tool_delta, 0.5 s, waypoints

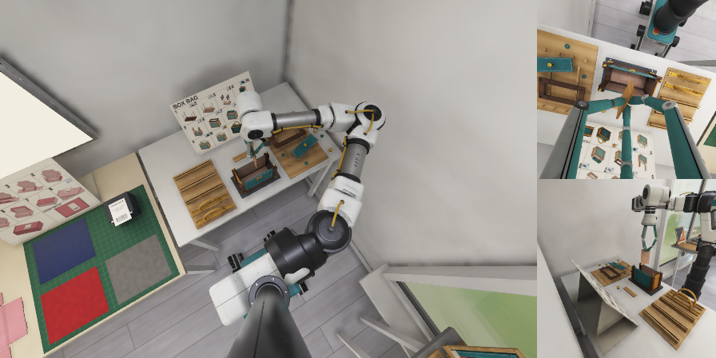R -65 869 456, -2 100 -1, -97 -2 -26, 4, tips 0 -8 200, 8 4 199, -7 4 200. Base. Camera 1132, 0 93 36, 100 0 0

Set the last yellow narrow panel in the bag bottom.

R489424505502500470496t500511496i496492497m505492497 B500500500
